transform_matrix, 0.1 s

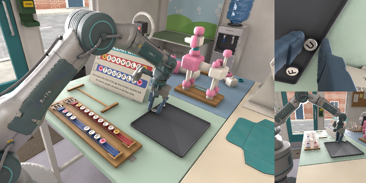R 669 -14 849, -3 17 -99, -23 96 17, 28. Base. Camera 44 -446 1370, 66 56 -50, 66 -75 4
matrix: -0.973 -0.228 -0.032 0.669 -0.230 0.959 0.169 -0.014 -0.008 0.171 -0.985 0.849; gripper: 0.028
base: 0.000 0.000 0.000

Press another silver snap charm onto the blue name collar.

matrix: -0.973 -0.228 -0.032 0.670 -0.230 0.959 0.169 -0.015 -0.008 0.172 -0.985 0.844
